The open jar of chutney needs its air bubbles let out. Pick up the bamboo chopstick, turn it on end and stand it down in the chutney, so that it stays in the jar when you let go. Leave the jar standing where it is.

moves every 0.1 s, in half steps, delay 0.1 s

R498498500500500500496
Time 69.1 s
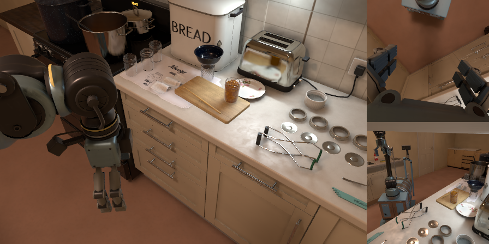C542 R464627346500600500494500600120

R503500517500496500500
R514502542500488500492
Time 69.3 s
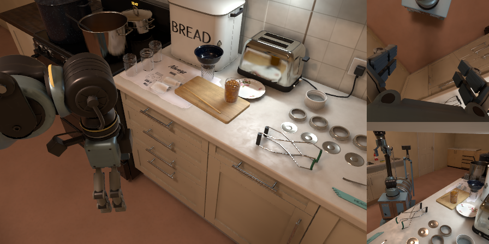C542 R464627346500600500494500600118

R526506571500480500500
R537508591500476500495
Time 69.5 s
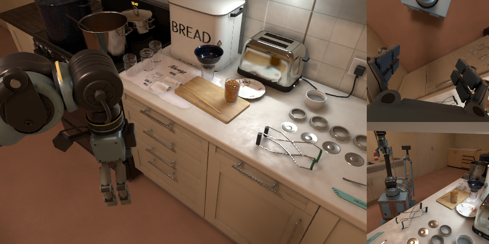C542 R467627351500600499488501599112

R540512602500472500500
R542512606502470500496
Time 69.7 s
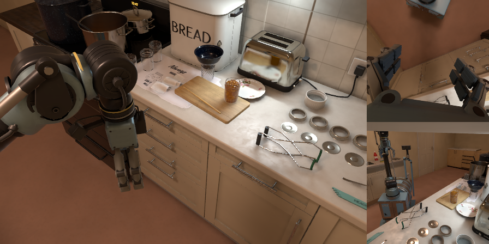C542 R471629361500600499479501598108

R542512606502468500500
R542514606502468500495
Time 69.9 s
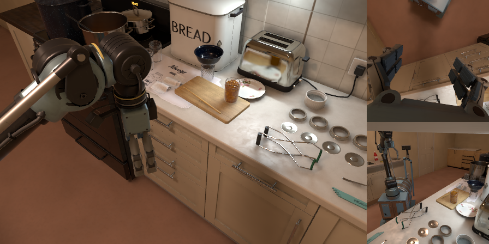C542 R474630369500600499471501596104

R542514606502468500500
R542516606502468500496
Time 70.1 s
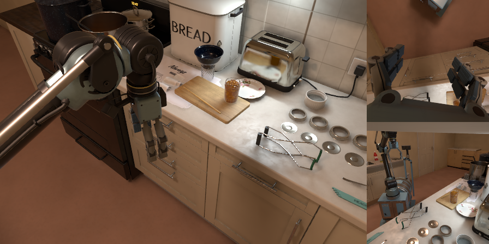C542 R480632383500600498458501591100

R542516604502468498500
R542518604502466498495
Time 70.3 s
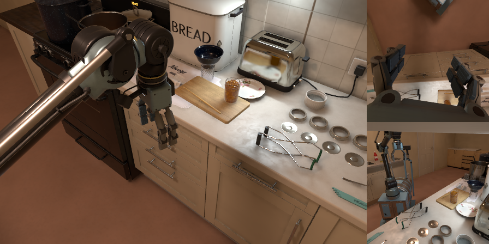C542 R485633393500600498448501585096

R542518604502466500500
R544520605502466500496
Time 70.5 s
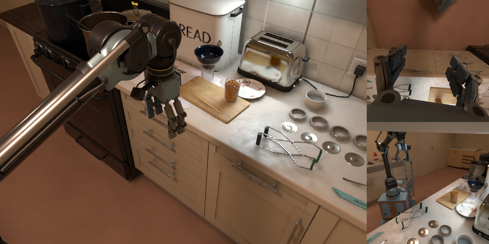C542 R489635404501600499438501578091

R542520604502464500500
R542522604502462500496
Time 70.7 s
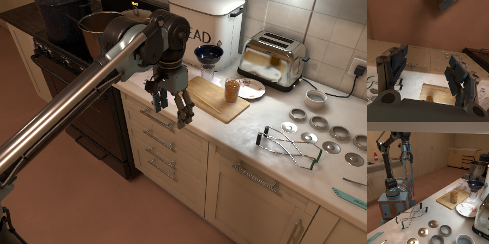C542 R493637412500600499431501572088

R542524604502462500500
R542524602502462500495
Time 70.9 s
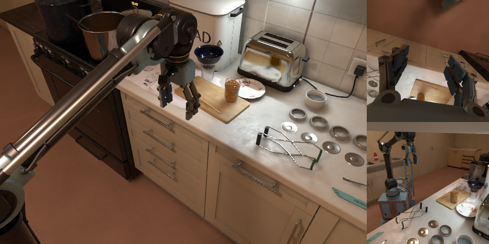C542 R499640425500600499419501559084

R541526600502462498500
R541528600502462498496
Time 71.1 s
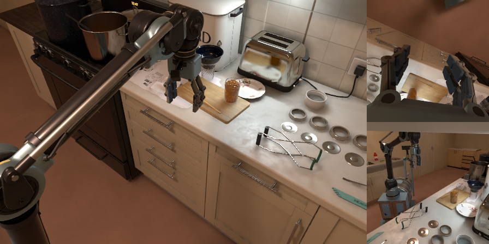C542 R503643436500600499412500548079

R539528598502460500500
R540530594502460500496
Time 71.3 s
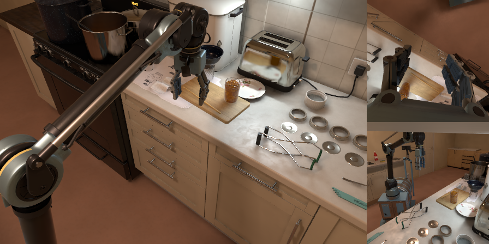C542 R508646446500600499406500535076

R537530589502460498500
R533530588502462498496
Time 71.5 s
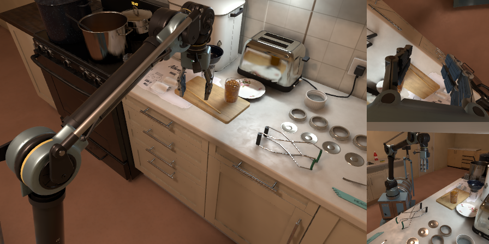C542 R512649456500600500402500521072

R534532584500462500500
R532534582500460500496
